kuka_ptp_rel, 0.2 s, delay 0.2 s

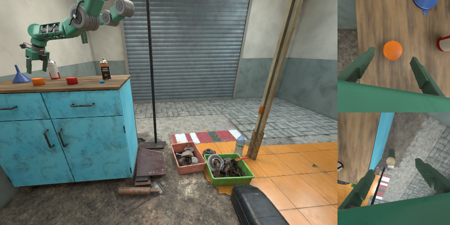R joints 33 -23 82 50 129 139 -121, 393 -486 1211, 3 2 -100, 58 -82 0, 104. L joints -25 -7 36 60 154 72 -8, 530 13 1016, 45 -11 -89, -25 -97 0, 90. Torso joints 581. Base. Camera -254 1060 1128, -8 -91 -40, -100 9 -1

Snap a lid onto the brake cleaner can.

R: PTP_REL {A1 0.01, A2 -0.07, A3 0.03, A4 0.04, A5 -0.01, A6 0.01, A7 -0.02}
L: PTP_REL {A1 0.00, A2 -0.07, A3 0.04, A4 0.03, A5 -0.01, A6 0.02, A7 0.00}
